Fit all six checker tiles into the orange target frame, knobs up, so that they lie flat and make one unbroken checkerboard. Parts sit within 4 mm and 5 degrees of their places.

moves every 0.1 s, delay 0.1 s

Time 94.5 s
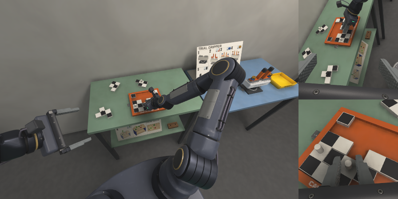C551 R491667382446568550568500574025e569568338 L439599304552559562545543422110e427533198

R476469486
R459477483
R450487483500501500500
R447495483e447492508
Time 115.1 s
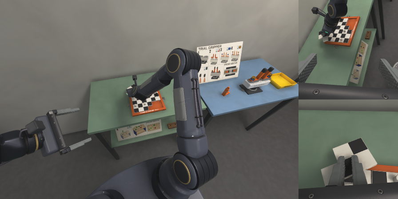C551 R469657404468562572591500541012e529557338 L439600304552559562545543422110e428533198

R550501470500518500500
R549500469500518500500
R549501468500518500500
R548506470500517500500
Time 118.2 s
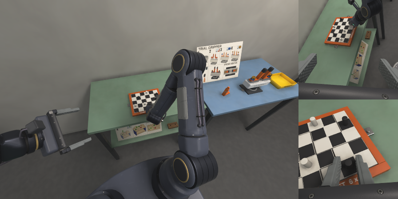C551 R511669378508562578599500490026e533560341 L439600304552559562545543422110e427533199

R501472492500499500540e506473479
R506460487500496500540
R512454482500491500540
R520456478500487500500
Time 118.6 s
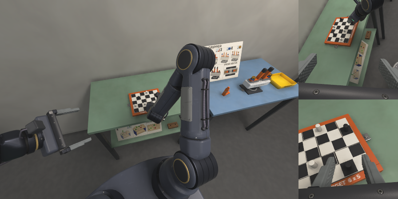C551 R512659375506562578600500492054e537550332 L439600304552559562545543422110e428533198

R526460477500483500500
R528466477500482500500
R526470478500483500500
R521477482500486500500
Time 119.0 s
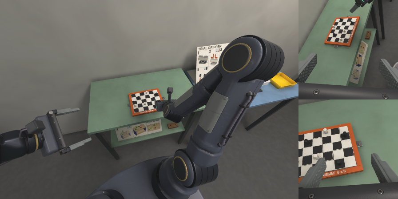C551 R521642366488562578599500515080e557534306 L439599304552559562545543422110e427533199

R515485488500491500500
R507493495500496500500
hold
hold
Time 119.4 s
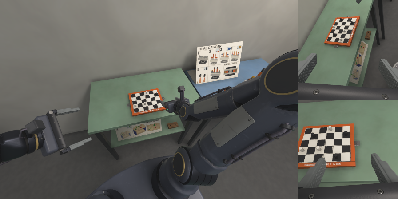C551 R528635361477562575596500529080e563530287 L439599304552559562545543422110e427533199

hold
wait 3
R499500499
hold
hold
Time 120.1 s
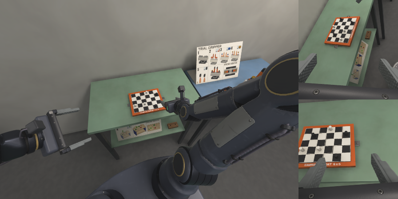C551 R528635361477562575596500529080e563530287 L439599304552559562545543422110e427533199

R500499500
hold
hold
hold
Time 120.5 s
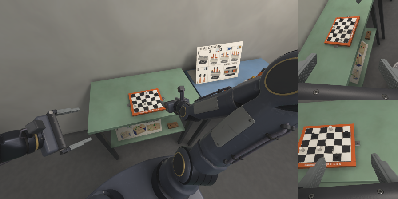C551 R528635361477562575596500529080e563530287 L439599304552559562545543422110e427533199

hold
hold
hold
hold
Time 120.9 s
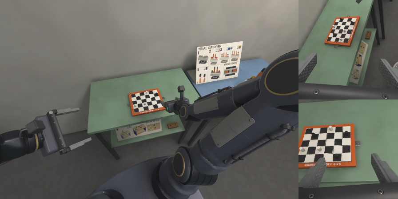C551 R528635361477562575596500529080e563530287 L439599304552559562545543422110e427533199

done
